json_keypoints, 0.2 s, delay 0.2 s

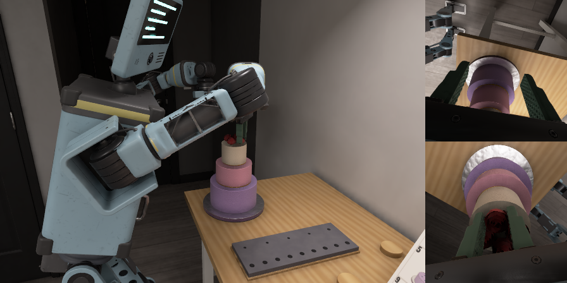R 453 18 1142, 0 0 -100, -67 -74 0, 30. L 403 287 1155, 0 -16 -99, 100 0 0, 70. Base. Camera 72 -913 1478, 27 91 -33, 96 -29 -1
{"right": {"points": [453.8, 18.2, 1262.4, 470.0, 36.8, 1142.4, 436.9, -0.1, 1142.4]}, "left": {"points": [403.0, 305.8, 1273.7, 447.9, 286.8, 1155.2, 357.9, 286.5, 1155.4]}, "base": [0.0, 0.0, 0.000]}

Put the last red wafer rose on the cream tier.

{"right": {"points": [453.8, 18.2, 1262.4, 475.1, 42.3, 1142.4, 431.9, -5.7, 1142.5]}, "left": {"points": [403.0, 305.9, 1274.0, 447.8, 286.9, 1155.4, 357.8, 286.5, 1155.6]}, "base": [-0.1, 0.1, 0.000]}
